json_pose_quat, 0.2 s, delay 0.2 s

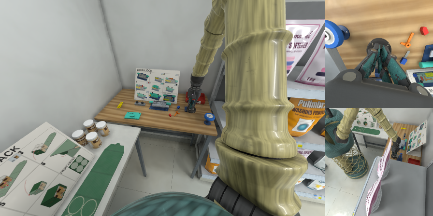R 582 -577 102, -1 -1 -100, 90 43 -1, 7. Base. Head -30 38. Camera 124 -44 602, 68 -40 -62, -51 -86 0
{"arm": {"position": [0.582, -0.577, 0.102], "rotation": [0.001, -0.533, -0.846, 0.008], "gripper": 0.007}, "base": [0.000, 0.000, 0.000], "head": [-0.532, 0.663]}

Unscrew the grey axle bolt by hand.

{"arm": {"position": [0.582, -0.577, 0.101], "rotation": [0.000, -0.523, -0.852, 0.004], "gripper": 0.000}}
